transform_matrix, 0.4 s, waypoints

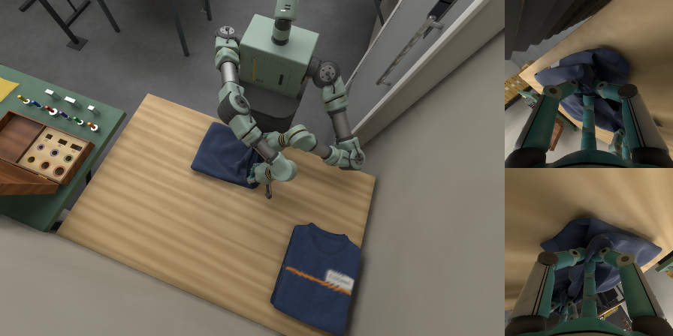R 483 76 838, 0 -48 -88, -1 -88 48, 3, tips 0 -12 144, 7 5 143, -6 5 143. L 331 63 846, 0 -57 -82, 0 82 -57, 4, tips 0 11 145, 8 -5 144, -8 -5 144. Base. Camera 779 144 1822, -32 -8 -94, -35 93 4
right matrix: 1.000 -0.007 0.000 0.483 -0.007 -0.877 -0.481 0.076 0.003 0.481 -0.877 0.838; gripper: 0.003; thumb: 0.000 -0.012 0.144; index: 0.007 0.005 0.143; middle: -0.006 0.005 0.143
left matrix: -1.000 0.002 -0.003 0.331 0.003 0.818 -0.575 0.063 0.001 -0.575 -0.818 0.846; gripper: 0.004; thumb: 0.000 0.011 0.145; index: 0.008 -0.005 0.144; middle: -0.008 -0.005 0.144
base: 0.000 0.000 0.000

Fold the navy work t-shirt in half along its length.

right matrix: 1.000 -0.003 -0.006 0.483 -0.006 -0.874 -0.486 0.075 -0.004 0.486 -0.874 0.837; gripper: 0.000; thumb: 0.000 -0.006 0.141; index: 0.001 0.000 0.139; middle: -0.001 0.000 0.139
left matrix: -1.000 0.002 -0.002 0.331 0.003 0.818 -0.575 0.063 0.000 -0.575 -0.818 0.846; gripper: 0.000; thumb: 0.000 0.004 0.142; index: -0.001 0.000 0.139; middle: 0.000 -0.001 0.139
